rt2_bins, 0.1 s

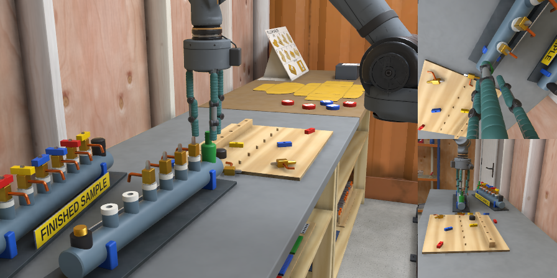R 599 -140 131, 1 0 -100, 30 95 0, 44. Base. Camera 179 806 397, 39 -88 -27, -92 -40 -2

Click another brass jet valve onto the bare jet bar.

0 127 124 134 127 128 139 161 128 128 128
